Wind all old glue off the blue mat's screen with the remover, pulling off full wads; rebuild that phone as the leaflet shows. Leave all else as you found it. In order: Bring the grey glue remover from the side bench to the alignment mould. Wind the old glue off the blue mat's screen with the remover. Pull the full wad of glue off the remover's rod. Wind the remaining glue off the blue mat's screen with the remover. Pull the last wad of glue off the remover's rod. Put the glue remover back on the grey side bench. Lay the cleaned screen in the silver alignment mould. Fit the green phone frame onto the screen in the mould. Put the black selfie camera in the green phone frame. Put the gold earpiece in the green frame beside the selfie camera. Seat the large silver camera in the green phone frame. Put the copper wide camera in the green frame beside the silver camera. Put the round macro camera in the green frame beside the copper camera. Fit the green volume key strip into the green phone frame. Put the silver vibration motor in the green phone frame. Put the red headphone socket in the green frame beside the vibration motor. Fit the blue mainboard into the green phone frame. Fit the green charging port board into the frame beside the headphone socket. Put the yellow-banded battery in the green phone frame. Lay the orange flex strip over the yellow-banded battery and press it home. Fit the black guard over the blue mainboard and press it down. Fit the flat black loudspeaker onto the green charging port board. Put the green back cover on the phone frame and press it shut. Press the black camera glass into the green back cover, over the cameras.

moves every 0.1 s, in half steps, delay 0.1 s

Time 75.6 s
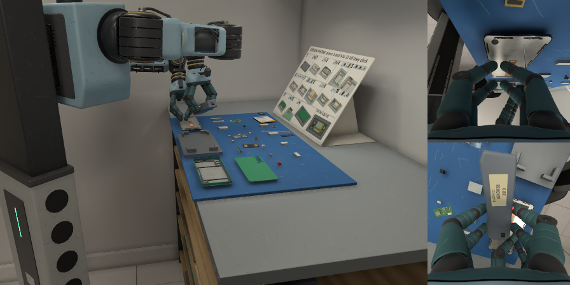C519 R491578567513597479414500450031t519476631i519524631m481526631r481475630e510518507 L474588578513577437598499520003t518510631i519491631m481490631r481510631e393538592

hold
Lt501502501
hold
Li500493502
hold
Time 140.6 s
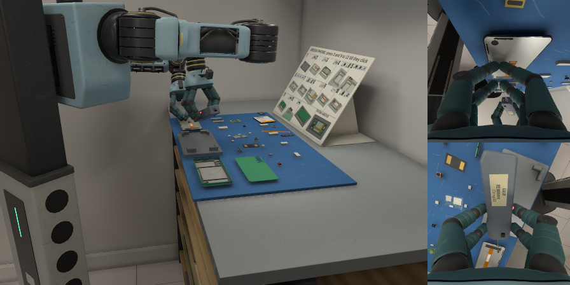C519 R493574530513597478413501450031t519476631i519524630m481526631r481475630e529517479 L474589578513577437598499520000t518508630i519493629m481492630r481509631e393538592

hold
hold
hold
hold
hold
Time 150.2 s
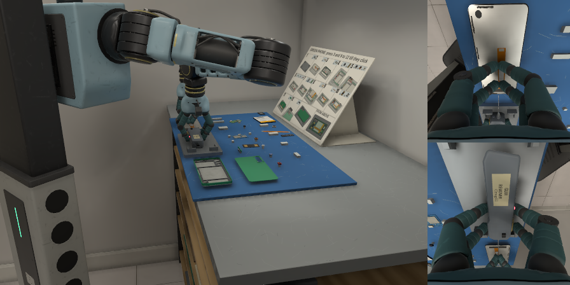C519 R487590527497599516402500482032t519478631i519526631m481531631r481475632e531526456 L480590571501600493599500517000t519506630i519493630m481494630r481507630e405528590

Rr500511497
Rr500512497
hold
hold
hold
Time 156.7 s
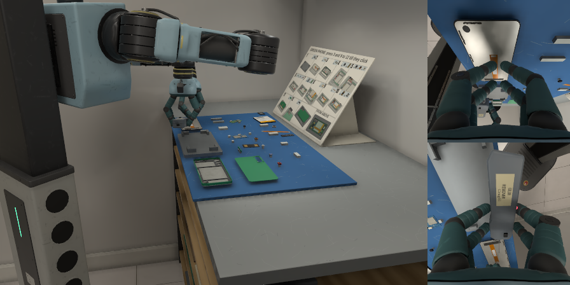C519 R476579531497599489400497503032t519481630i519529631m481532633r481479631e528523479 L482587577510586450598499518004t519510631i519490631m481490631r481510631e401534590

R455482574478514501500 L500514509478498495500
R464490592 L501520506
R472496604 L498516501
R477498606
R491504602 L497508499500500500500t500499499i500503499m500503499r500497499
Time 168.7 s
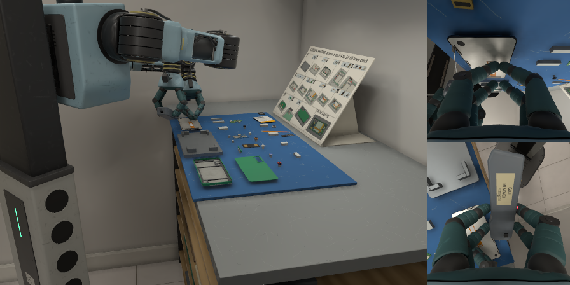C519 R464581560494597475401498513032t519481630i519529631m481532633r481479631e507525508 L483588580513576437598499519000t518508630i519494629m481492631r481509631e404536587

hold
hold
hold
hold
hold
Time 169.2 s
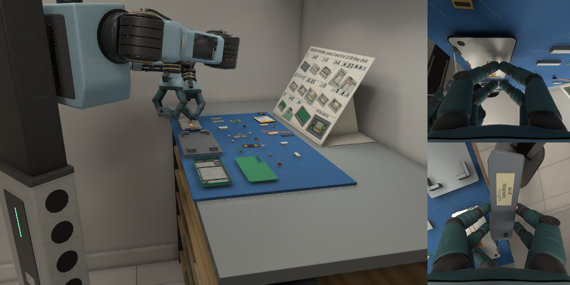C519 R464581560494597475401498513032t519481630i519529631m481532633r481479631e507525508 L483588580513576437598499519000t518508630i519494629m481492631r481509631e404536587

hold
hold
hold
hold
hold
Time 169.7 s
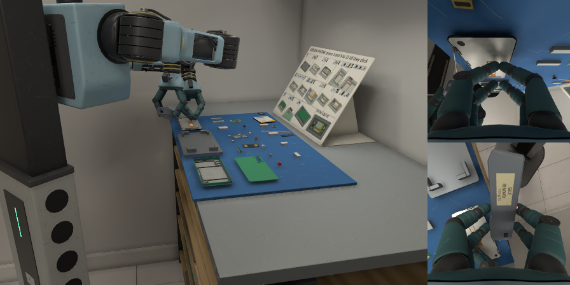C519 R464581560494597475401498513032t519481630i519529631m481532633r481479631e507525508 L483588580513576437598499519000t518508630i519494629m481492631r481509631e404536587

hold
hold
hold
hold
hold
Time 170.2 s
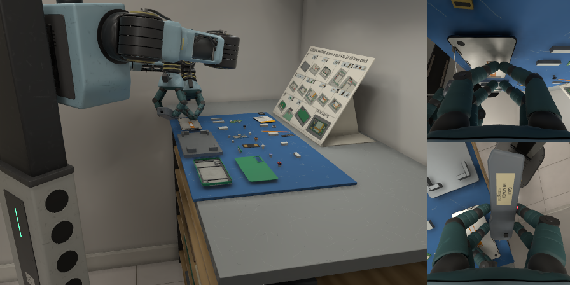C519 R464581560494597475401498513032t519481630i519529631m481532633r481479631e507525508 L483588580513576437598499519000t518508630i519494629m481492631r481509631e404536587

hold
hold
hold
hold
hold
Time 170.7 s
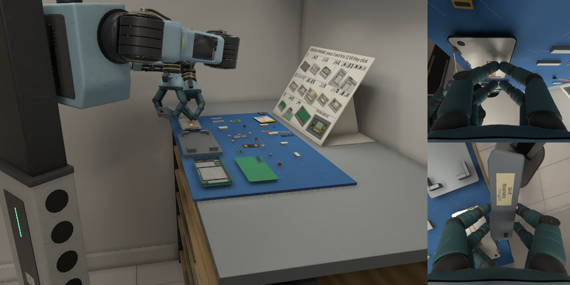C519 R464581560494597475401498513032t519481630i519529631m481532633r481479631e507525508 L483588580513576437598499519000t518508630i519494629m481492631r481509631e404536587

hold
hold
hold
R499498498
hold
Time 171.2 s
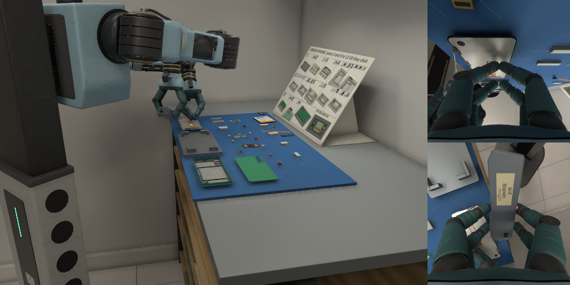C519 R464581560494597475401498513032t519481630i519529631m481532633r481479631e507525508 L483588580513576437598499519000t518508630i519494629m481492631r481509631e404536587

R500498496
hold
hold
R500500496
hold
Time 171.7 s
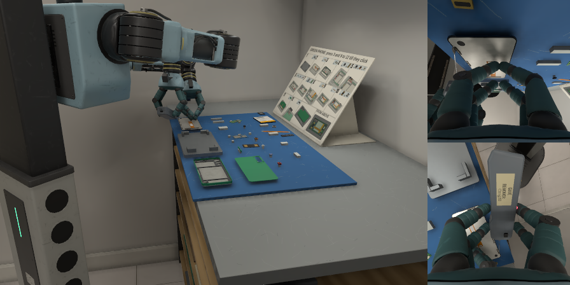C519 R464581559494597475401498513032t519481630i519529631m481532633r481479631e508525508 L483588580513576437598499519000t518508630i519494629m481492631r481509631e404536587

hold
hold
R500498496
hold
hold
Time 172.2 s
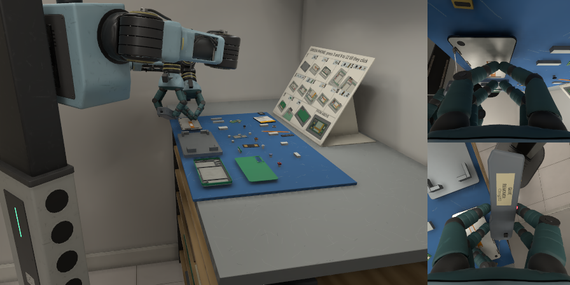C519 R464581559494597475401498513032t519481630i519529631m481532633r481479631e508525508 L483588580513576437598499519000t518508630i519494629m481492631r481509631e404536587

R500500496
hold
R500500496
hold
hold
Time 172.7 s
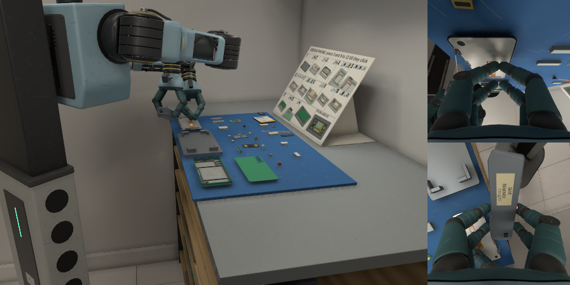C519 R464581559494597475401498513032t519481630i519529631m481532633r481479631e508525507 L483588580513576437598499519000t518508630i519494629m481492631r481509631e404536587

R501498497
R502500495
hold
hold
R501498497
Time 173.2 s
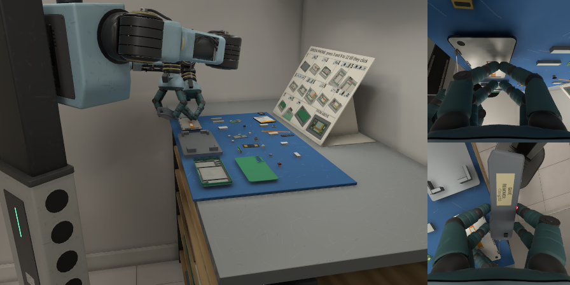C519 R465581558494597475401498513032t519481630i519529631m481532633r481479631e509525507 L483588580513576437598499519000t518508630i519494629m481492631r481509631e404536587

R500498496
hold
hold
R501500497
R500500496
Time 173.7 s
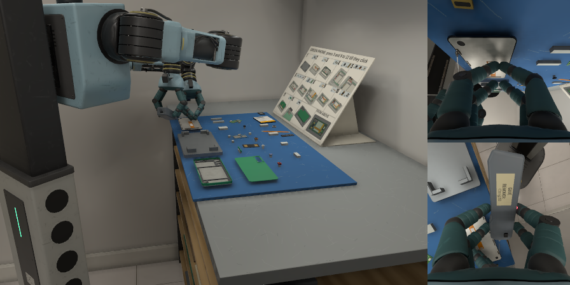C519 R465581558494597475401498513032t519481630i519529631m481532633r481479631e509525507 L483588580513576437598499519000t518508630i519494629m481492631r481509631e404536587

hold
hold
R501498497
R500498496
hold
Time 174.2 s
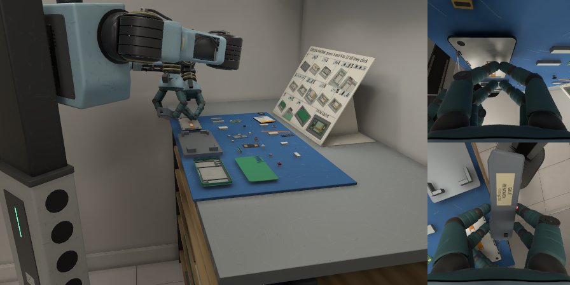C519 R465581557494597475401498513032t519481630i519529631m481532633r481479631e509525506 L483588580513576437598499519000t518508630i519494629m481492631r481509631e404536587

R500500496
hold
R501500497
R500498496
hold
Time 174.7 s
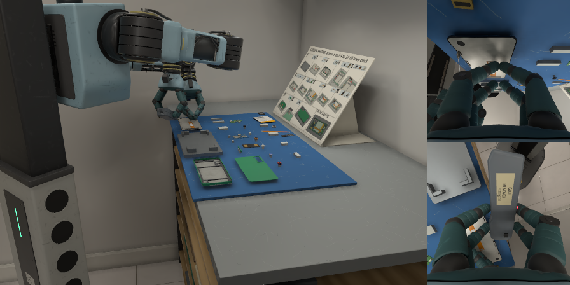C519 R465581557494597475401498513032t519481630i519529631m481532633r481479631e509525506 L483588580513576437598499519000t518508630i519494629m481492631r481509631e404536587

R500498496
hold
R501500497
R500500496
hold
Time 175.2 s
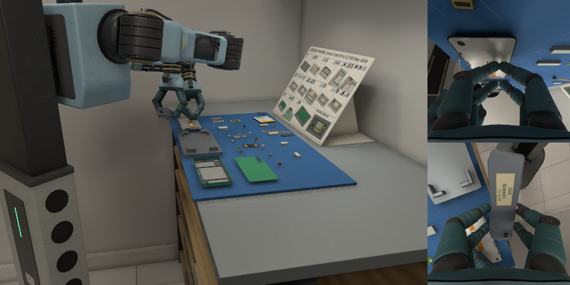C519 R465581556494597475401498513032t519481630i519529631m481532633r481479631e510525506 L483588580513576437598499519000t518508630i519494629m481492631r481509631e404536587

R500500496
hold
R502498495
R503494492
R504488489
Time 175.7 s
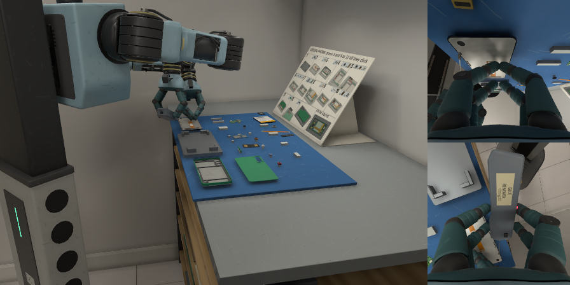C519 R465581556494597475401498513032t519481630i519529631m481532633r481479631e510525505 L483588580513576437598499519000t518508630i519494629m481492631r481509631e404536587

R504488485
R504490480
R504498476
R504504476
R502508481
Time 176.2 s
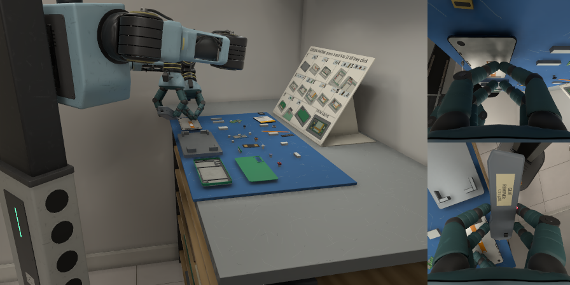C519 R466579553494597475401498513032t519481630i519529631m481532633r481479631e512525503 L483588580513576437598499519000t518508630i519494629m481492631r481509631e404536587

R501508488e505498496
hold
R501502497
hold
R499500498
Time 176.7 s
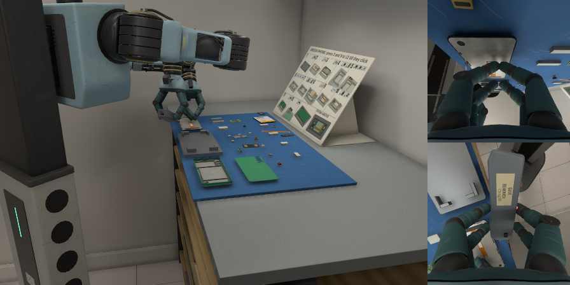C519 R466581550495597475401498513032t519481630i519529631m481532633r481479631e514525502 L483588580513576437598499519000t518508630i519494629m481492631r481509631e404536587

hold
hold
hold
hold
hold
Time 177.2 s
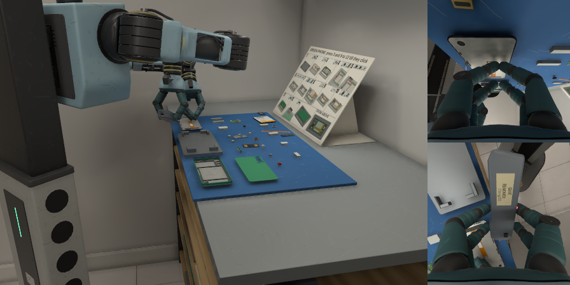C519 R466581550494597475401498513032t519481630i519529631m481532633r481479631e514525502 L483588580513576437598499519000t518508630i519494629m481492631r481509631e404536587

hold
hold
hold
hold
hold
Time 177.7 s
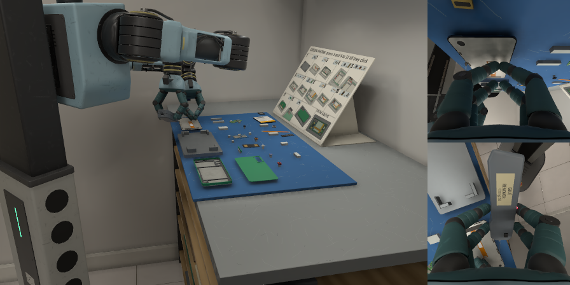C519 R466581550494597475401498513032t519481630i519529631m481532633r481479631e514525502 L483588580513576437598499519000t518508630i519494629m481492631r481509631e404536587

hold
hold
hold
hold
hold
